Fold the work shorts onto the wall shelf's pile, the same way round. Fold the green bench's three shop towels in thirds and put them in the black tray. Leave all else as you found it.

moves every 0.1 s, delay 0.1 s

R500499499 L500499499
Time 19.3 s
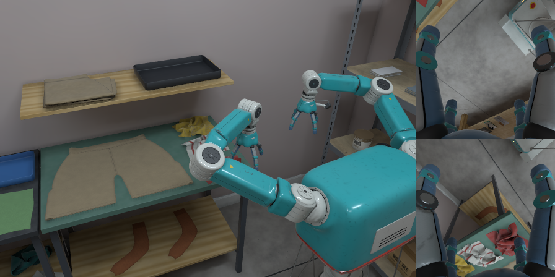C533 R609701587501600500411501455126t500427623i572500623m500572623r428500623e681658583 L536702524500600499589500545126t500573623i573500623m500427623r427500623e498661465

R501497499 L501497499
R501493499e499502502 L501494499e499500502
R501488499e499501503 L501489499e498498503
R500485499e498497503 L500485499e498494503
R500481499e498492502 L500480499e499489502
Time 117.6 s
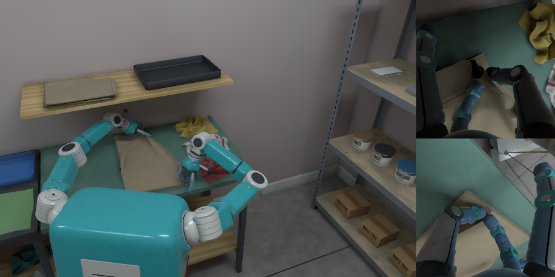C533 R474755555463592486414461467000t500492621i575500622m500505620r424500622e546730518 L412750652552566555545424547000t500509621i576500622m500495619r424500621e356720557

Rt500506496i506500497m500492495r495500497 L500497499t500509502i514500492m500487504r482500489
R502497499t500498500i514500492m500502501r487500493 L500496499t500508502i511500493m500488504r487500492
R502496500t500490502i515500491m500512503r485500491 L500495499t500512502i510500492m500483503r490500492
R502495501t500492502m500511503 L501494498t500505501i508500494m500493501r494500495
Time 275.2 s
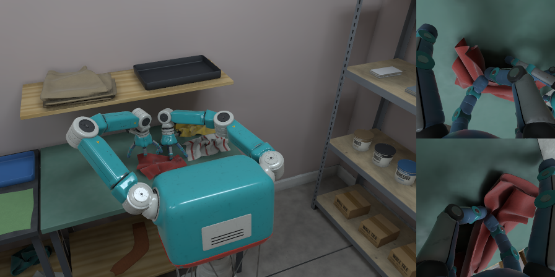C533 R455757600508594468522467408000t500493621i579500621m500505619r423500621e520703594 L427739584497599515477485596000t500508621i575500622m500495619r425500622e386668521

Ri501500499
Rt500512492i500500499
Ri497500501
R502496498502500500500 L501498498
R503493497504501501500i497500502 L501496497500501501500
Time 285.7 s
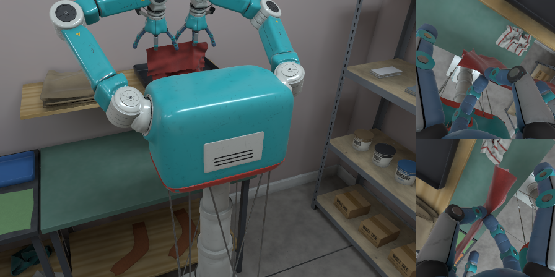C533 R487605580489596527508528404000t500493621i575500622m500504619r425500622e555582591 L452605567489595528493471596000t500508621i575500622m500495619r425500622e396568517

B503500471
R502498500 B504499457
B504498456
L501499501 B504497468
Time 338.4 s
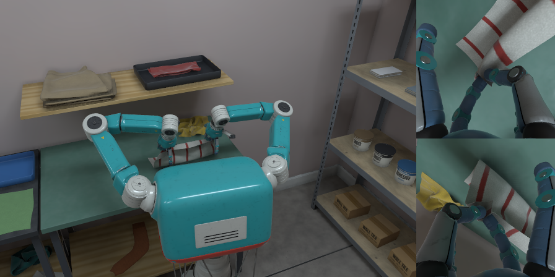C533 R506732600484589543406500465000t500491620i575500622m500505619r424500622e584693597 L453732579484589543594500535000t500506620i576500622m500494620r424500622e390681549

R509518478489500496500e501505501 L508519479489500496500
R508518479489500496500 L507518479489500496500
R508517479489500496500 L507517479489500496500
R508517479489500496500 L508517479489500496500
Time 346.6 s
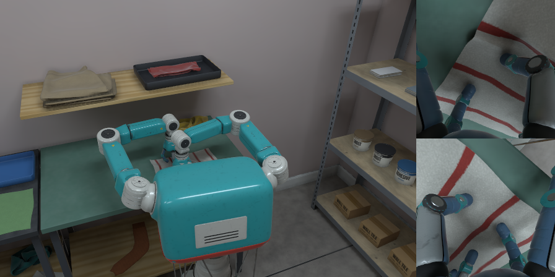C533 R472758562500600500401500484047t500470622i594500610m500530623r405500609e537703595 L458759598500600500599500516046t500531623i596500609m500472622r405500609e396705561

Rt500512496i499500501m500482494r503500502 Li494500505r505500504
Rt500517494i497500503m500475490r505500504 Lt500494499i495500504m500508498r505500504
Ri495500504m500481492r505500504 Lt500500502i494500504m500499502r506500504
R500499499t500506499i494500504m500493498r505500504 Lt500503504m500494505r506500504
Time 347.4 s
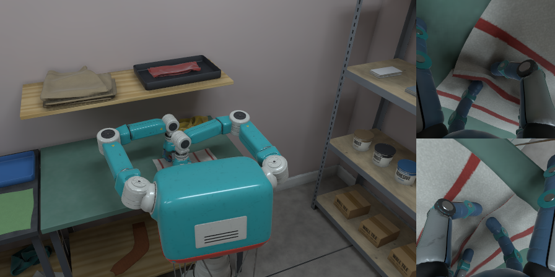C533 R472759562500600500401500484014t500484620i586500617m500512618r412500615e537703595 L458759598500600500599500516020t500518621i586500617m500485620r416500618e396705561

Rt500490503i508500493m500514504r492500494 Lt500509502i509500493m500489502r489500491
Rt500490503i507500494 Lt500508502i508500493m500489502r491500493
Rt500492502m500509502 Lt500506502i503500497m500490502
Rt500492502m500507502 Li503500497m500491502r497500497
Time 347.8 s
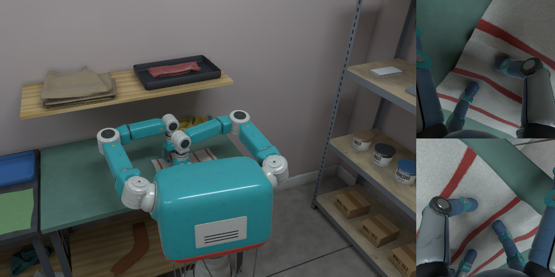C533 R472758562500600500401500484033t500477622i594500610m500523622r405500609e537703595 L458759598501600500599499516035t500525622i594500611m500477622r406500611e396705561

Rt500493502m500507502 Lt500504501i503500497r498500498
Rt500501500m500498500 Lt500498499i503500497m500502500
Rt500509498i497500503m500487496r503500503 Lt500490497i501500499m500513496r501500501
Rt500516494i495500504m500478490r505500504 Lt500484494i498500502m500522491r503500503
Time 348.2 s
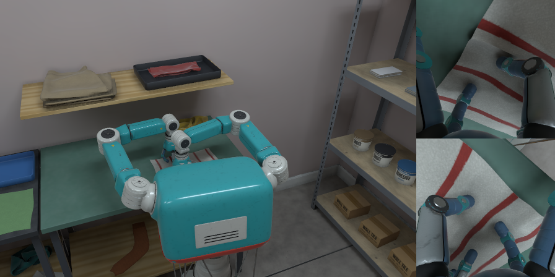C533 R472758562500600500401500484040t500473622i596500609m500526622r404500609e537703595 L458759598501600500599499516040t500527623i593500611m500474622r405500610e396705561

Rt500515494m500478490 Lt500485493i496500503m500522490r506500504
Rt500510496i495500504m500487494r505500504 Lt500491497i495500504m500513495r506500505
Rt500489505i504500496m500516507r496500496 Lt500499501i495500503m500501502r505500504
Rt500488507m500518510 Lt500502503i498500502m500496504r502500502
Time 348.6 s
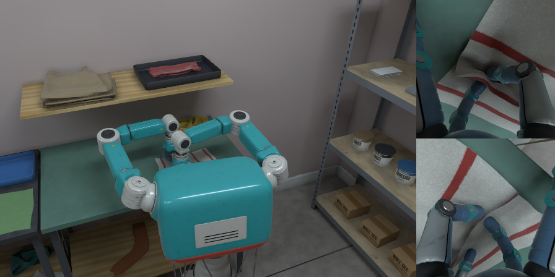C533 R472759562500600500401500484002t500489617i591500613m500505614r409500613e537703595 L458760598500600500599500516004t500511617i589500615m500494614r411500614e396705561

Lt500506503i503500498m500491505r498500498
Rt500494503i503500498m500507503 Lt500509504i509500493m500487506r496500497
Ri501500500m500505502r499500499 Lt500509503i509500493m500487505
Rt500496501m500505502 Lt500508503i504500496r495500496
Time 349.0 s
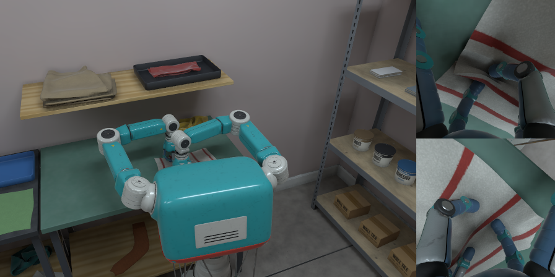C533 R472758562500600500401500484025t500481622i597500608m500520622r405500609e537703595 L458759598500600500599500516018t500516621i592500613m500485620r411500615e396705561

Rt500494501i499500500m500505502 Lt500507502i503500497m500492503
Rt500494501 Lt500507502i502500498m500493502r497500497
Rm500506502 Lm500493503r497500497
Rt500500501m500499500r499500500 Lt500498500m500501500r495500496
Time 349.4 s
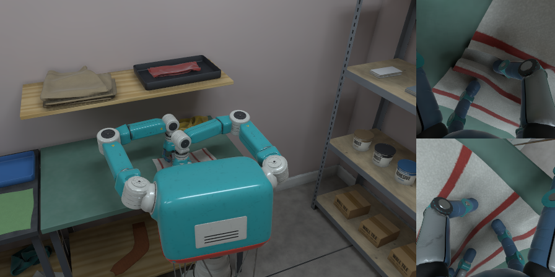C533 R472758562500600500401500484030t500477622i594500611m500520622r404500609e537703595 L458759598501600500599499516030t500523622i595500609m500480622r409500613e396705561

Rt500508497i501500499m500488495r501500501 Lt500490497i497500503m500512496r497500497
Rt500515494i499500501m500480490r504500503 Lt500483493i495500504m500520490r500500499
Rt500515493i496500503m500479488r505500504 Lt500484493m500521489r504500503
Rt500510496i495500504m500486493r505500504 Lt500492497i495500504m500511495r505500503
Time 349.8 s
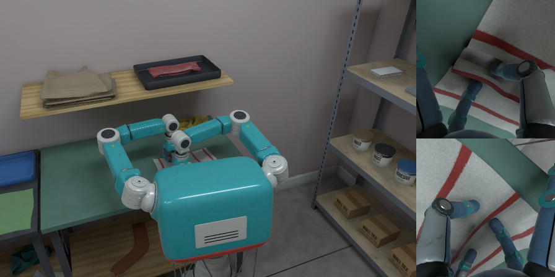C533 R472758562500600500401500484015t500484620i592500612m500512619r405500610e537703595 L458760598500600500599500516014t500515620i594500610m500488619r408500613e396705561

Rt500502501i495500504m500498501r505500504 Lt500500501i495500504m500500502r503500502
Ri495500503r505500504 Lt500502502i494500504m500497503r502500501
Rt500500502i497500502m500501503r506500504 Lt500502502i494500504m500496504
Rt500501501i498500501m500501503r506500504 Lt500502502i498500502m500495504
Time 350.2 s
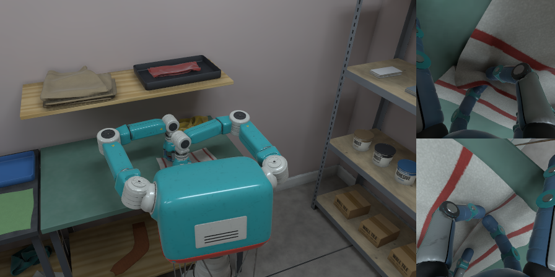C533 R472759562500600500401500484000t500490619i587500616m500503615r411500614e537703595 L458760598500600500599500516002t500510619i588500615m500495617r417500619e396705561

Rt500501501i497500502m500502503r506500504 Lt500503502i504500497m500494504r493500496
Rt500501501i498500501m500502503r506500503 Lt500505503i509500493m500492504r487500490
Rt500499502i499500500m500503503r503500502 Li508500494m500492503r488500491
Ri502500498m500503503r499500500 Lt500503503i508500494m500495503
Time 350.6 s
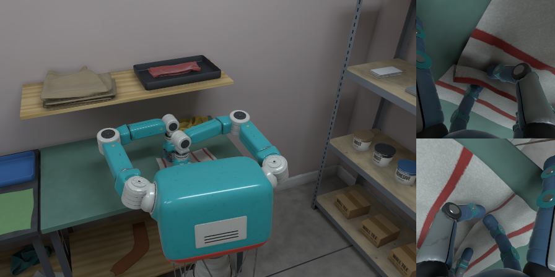C533 R472758562500600500401500484001t500491620i583500618m500505618r417500618e537703595 L458759598500600500599500516009t500512621i588500615m500490621r415500618e396705561

Rt500497502i507500495m500505503r493500496 Lt500503503m500495503r495500496
Rt500495502i511500492m500507502r489500492 L500500499t500500501m500501500r493500494
Rt500494502i512500491m500508502r487500490 Lt500496498i499500501m500507497r496500496
Rt500494502i508500494m500508502 Lt500495497i495500504m500508496r500500499
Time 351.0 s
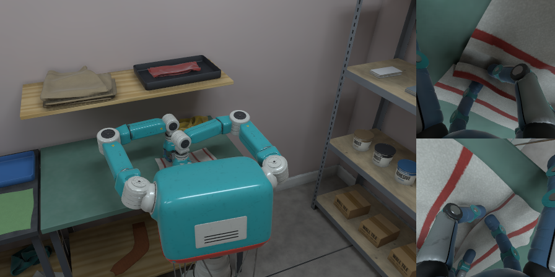C533 R472758562500600500401500484004t500491621i588500615m500508621r414500616e537703595 L458759598501600500599499516013t500513623i596500609m500487622r409500613e396705561

Rt500494503m500507503 Lt500497499i494500505m500505498r502500502
Rt500494503m500507503 Lt500501501m500500501
Rt500499501m500499500 L500499500t500499500i497500502m500502499
R501501500t500507496i497500502m500488494r504500503 L500499500t500494497i497500502m500508495r501500500
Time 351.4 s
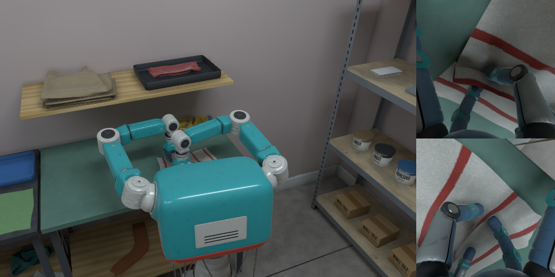C533 R472758562500600500401500484013t500487622i596500609m500513622r404500608e537703595 L458759598500600500599500516003t500509621i590500614m500492620r411500614e396705561

Rt500513493i495500504m500480488r505500504 Lt500495498i496500503m500508496r503500502
Rt500514492i495500504m500480487r505500504 Lt500498499i494500504m500504498r504500503
Rt500509495i495500504m500487491r505500504 Lt500499500m500502500r506500504
Ri495500504r505500504 Lt500498499i497500502m500504498r504500503
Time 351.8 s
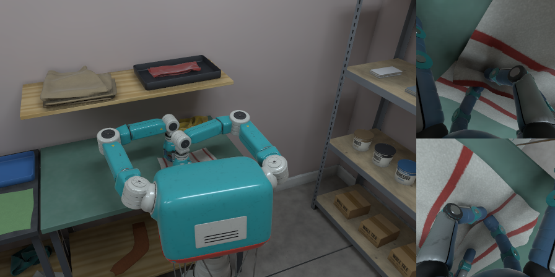C533 R472759562500600500401500484000t500493619i592500612m500505619r408500612e537703595 L458759599500600500599500516000t500507620i587500616m500494619r413500616e396705561

Rt500509495i495500504m500486491r505500504 Lt500493496i498500501m500511494r501500500
R500498499i494500504r506500504 Lt500489494i498500501m500516490r501500500
Rt500510494i494500504r506500504 Lt500489493m500516489r499500499
Ri494500503m500485490r506500504 Lt500489493i497500501m500516489r498500499
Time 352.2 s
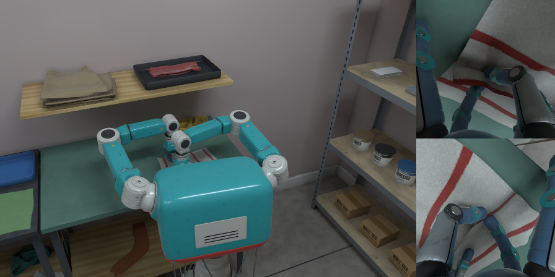C533 R472758562500600499401500484000t500493620i586500617m500506619r414500616e537703595 L458759599500600500599500516000t500507620i582500619m500495620r418500619e396705561

R500499499i495500503r506500503 Lt500488493i497500502
Ri496500502r505500503 Li497500502
Ri495500502 Li496500502
Rr503500502 Li499500500
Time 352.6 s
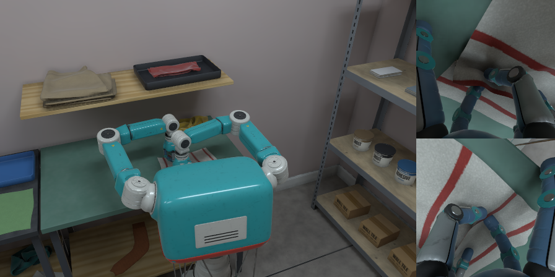C533 R472758562500600500401500484000t500493620i581500620m500506619r420500620e537703595 L458759598500600500599500516000t500506620i580500620m500495620r416500618e396705561

Ri496500502r502500501 Lm500517489
Rr501500500 Li499500500
Li498500501
Rr501500500 Li497500501
Rr503500501 Lm500517488
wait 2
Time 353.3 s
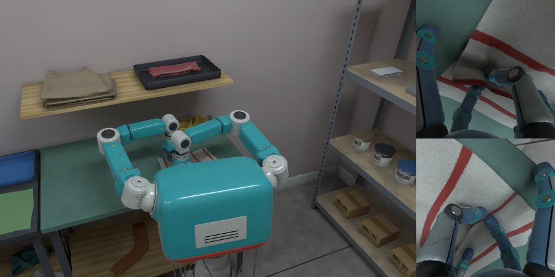C533 R472758562500600500401500484000t500493620i575500622m500506619r423500621e537703595 L458759598500600500599500516000t500506621i575500622m500495620r415500618e396705561

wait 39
R501494499501499500500 L500495498500499500500
R503489499501498501500 L499490497501498501500
R504483499501497501500 L499484497502498501500
R504479500502497501500 L500481496502497501500
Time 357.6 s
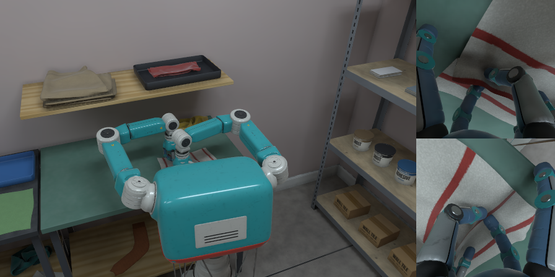C533 R473756562500600501402500482000t500493620i575500622m500506619r424500622e537702595 L457757598500600501598500518000t500507621i575500622m500495620r415500618e396704561

R505475500503495501500 L499478495502495500500
R508474500503493500500 L498475494503493500500
R510473500503490500500 L497474492503490501500
R512475501503487500500 L496476491503487500500e496482492
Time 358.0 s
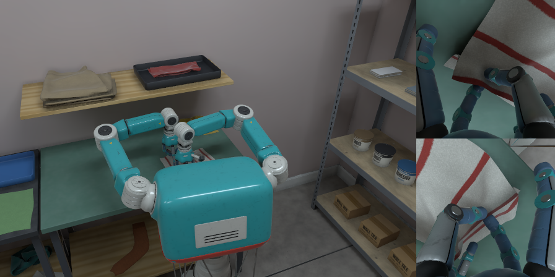C533 R476744562498600505404500471000t500493620i575500622m500505619r424500622e541695595 L456746596498600505596500529000t500507621i575500622m500495620r415500618e394697559

R513477503503485500500 L496478490503485499500
R514477504503484499500e513486500 L496478490503484499500
R514477504503484499500 L496478489502484500500
R513478504503484499500 L497478488502484500500
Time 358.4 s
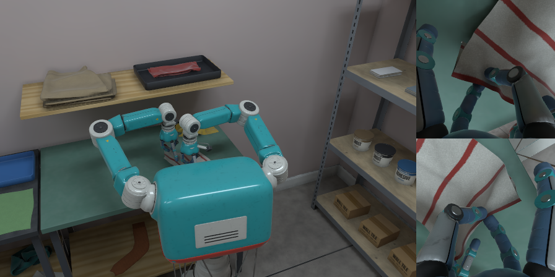C533 R482734564497600509414502450000t500493620i575500622m500505619r424500622e546689595 L455737592498600509587498550000t500507621i575500622m500495620r415500618e392690554

R512479505503484499500 L497479488503484499500
R511479506503484499500 L498478488503484499500
R511479506503484499500e514487498 L499478487503484500500
R511479507503484499500e517482496 L500479488503484499500
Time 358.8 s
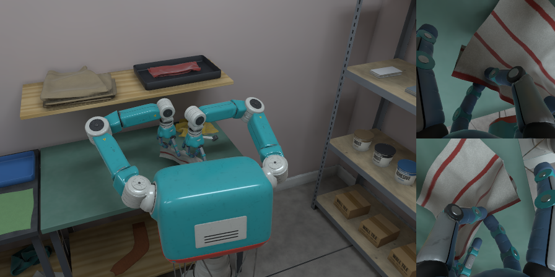C533 R486727567496599512426505433000t500493620i575500622m500505619r424500622e550687595 L454729587496599512574494567000t500507621i575500622m500495620r415500618e391686552

R511479508504484499500e516484496 L501480489503484499500
R510480509504485499500e516486496 L502481489503484498500
R511481510504485498500e516485495 L503481490503485498500
R510481511504484498500e515488496 L503481490504484498500
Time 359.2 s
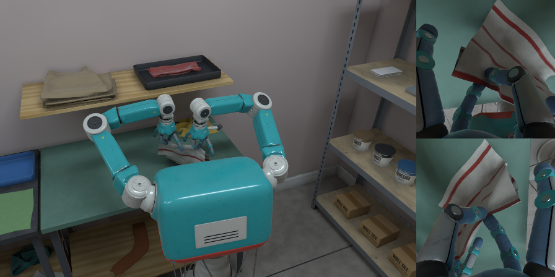C533 R491717571495598517447511416000t500493620i575500622m500505619r424500622e559678592 L454720583495599516553489584000t500507621i575500622m500495620r415500618e391678547

R509481512504484498500e515489496 L505482489504484498500
R509482512504485498500e515488494 L506482489504485498500
R509482512505485498500e512491495 L506481489504485497500
R508481512505484497500e513491495 L506481488504484497500
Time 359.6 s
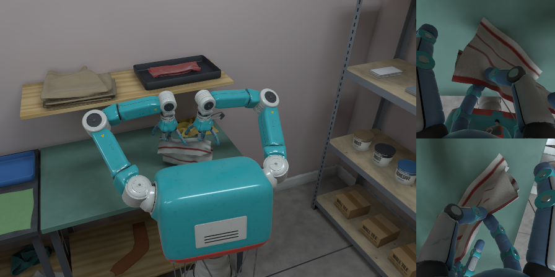C533 R495711576494598520466517408000t500493620i575500622m500505619r424500622e564674591 L456714579494598521534482592000t500507621i575500622m500495620r415500618e392674545

R506481512504484497500e513488493 L507481488503484498500
R506482512504485498500e511491494 L508482489503485498500
R505483511504486499500e511492494 L508483491504486498500
R504485509503488498500e509491493 L508485492503488498500
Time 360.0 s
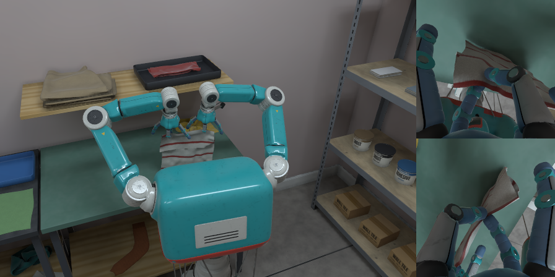C533 R498702583491596525491524403000t500493620i575500622m500505619r424500622e570670588 L459705574492596525508475597000t500507621i575500622m500495620r415500618e396666541

R503487507503489498500e507493495 L507487493502490498500
R502489506503491499500 L506489494502491499500
R502492504502493499500 L504492495502493499500
R502494503501495500500 L503494496501495500500
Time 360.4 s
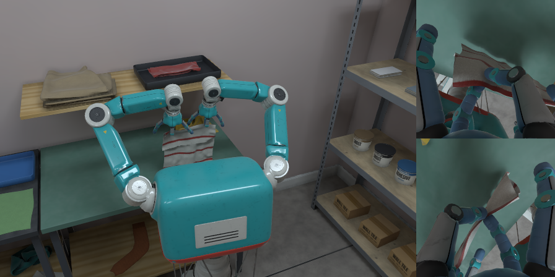C533 R499698586490596527505528404000t500493620i575500622m500505619r424500622e572668586 L462701572490596527495472596000t500507621i575500622m500495620r415500618e399662540

R501495501501498500500 L502495498501498500500
hold
L500499499
hold
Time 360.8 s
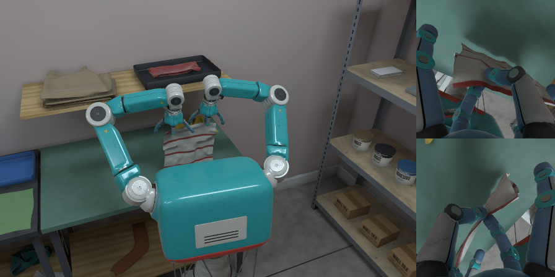C533 R499697586490596528507528404000t500493620i575500622m500505619r424500622e573668586 L462700572490596528493472596000t500507621i575500622m500495620r415500618e399662540

R500499499
hold
hold
R500499499 L499499499
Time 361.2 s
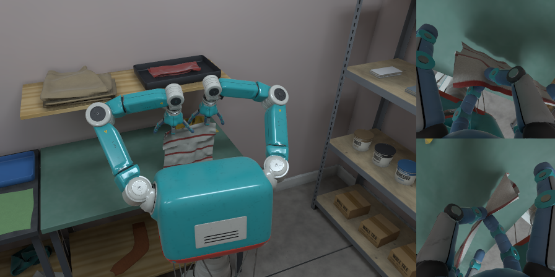C533 R499697586490596528507528404000t500493620i575500622m500505619r424500622e572668586 L462700572490596528493472596000t500507621i575500622m500495620r415500618e399662539

hold
hold
hold
hold
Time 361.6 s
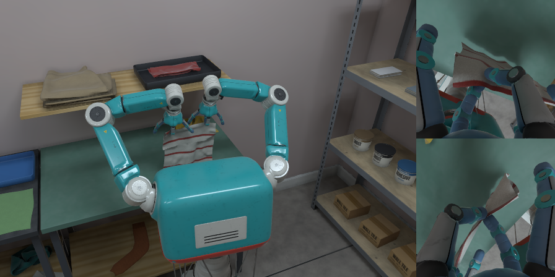C533 R499697586490596528507528404000t500493620i575500622m500505619r424500622e572668586 L462700572490596528493472596000t500507621i575500622m500495620r415500618e399662539

hold
hold
hold
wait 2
R500497498 L500498499
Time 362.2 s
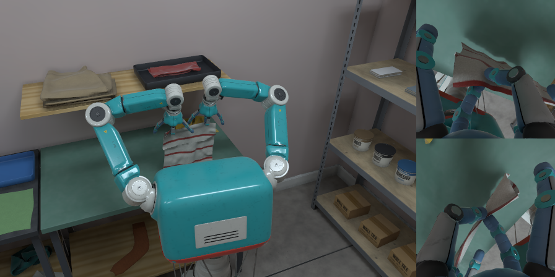C533 R499697586490596528507528404000t500493620i575500622m500505619r424500622e572668586 L462700572490596528493472596000t500507621i575500622m500495620r415500618e399662539

R500494498e498500502 L500495499e500498501
R500491498e497499503 L501491499e500495502
R500488499e498496503 L501487499e501492501
R500485499e498492502 L500484498e500488500
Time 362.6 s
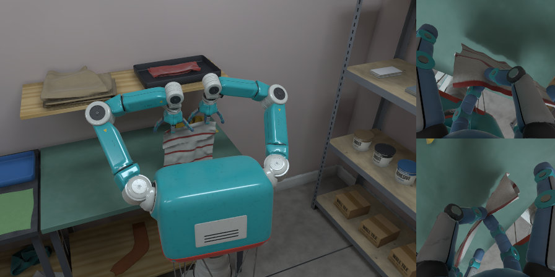C533 R499695586490596528507528404000t500493620i575500622m500505619r424500622e572667587 L462698572490596528493472596000t500507621i575500622m500495620r415500618e399661540

R500482499e498488501 L500482498e500485499
R500479498e498486500 L500479499e501483499
R501476499e498485500 L501476499e501482499
R501473499e498482499 L501473499e502480498
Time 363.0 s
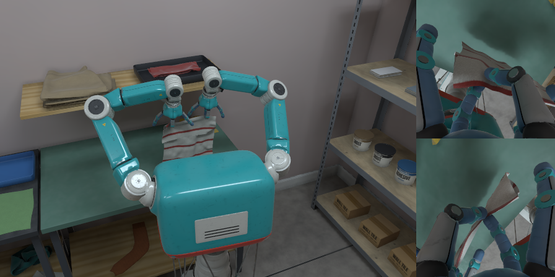C533 R499687586490596528507528404000t500493620i575500622m500505619r424500622e571662587 L462689571490596528493472596000t500507621i575500622m500495620r415500618e399655539

R500475499e498483499 L500475499e501480498
R500477499e498483499 L500477499e501481498
R500479499e499483499 L500479499e501482499
R500479499e500483499 L500479499e500482499
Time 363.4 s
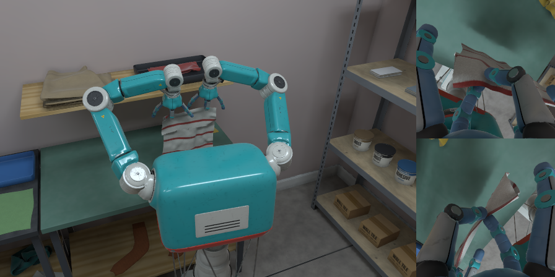C533 R499676586490596527507528404000t500493620i575500622m500505619r424500622e570655587 L462679571490596528493472596000t500507621i575500622m500495620r415500618e400646538

R500478499e500482499 L500478499e500481498
R500479499e500483499 L500479499e500481498
R500479499e500483499 L500479499e501481499
R501480500e500483500 L501480500e500481499
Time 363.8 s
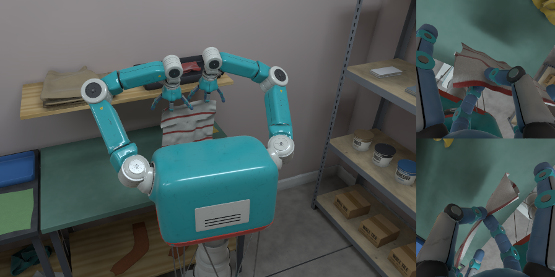C533 R499668586490596527507528404000t500493620i575500622m500505619r424500622e569647586 L462670571490596528493472596000t500507621i575500622m500495620r415500618e400638538

R501479500e500482500 L500479499e500480499
R500477499e499481499 L500477499e500480499
R500477499e499481499 L500478499e501480499
R500479499e500482499 L500479499e500481499
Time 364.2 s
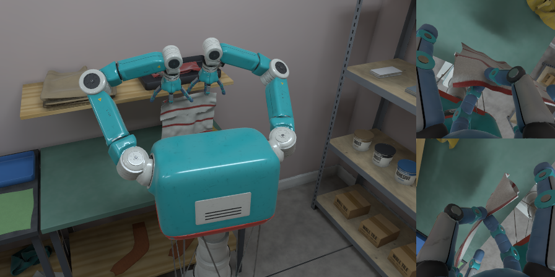C533 R499658586490596528507528404000t500493620i575500622m500505619r424500622e569639586 L462661571490596528493472596000t500507621i575500622m500495620r415500618e401629537

R500480499e500482500 L501479499e500481500
R500478499e499482500 L501478499e500480500
R500476499e499480499 L500476500e500479499
R500477499e499481499 L500477499e500480499
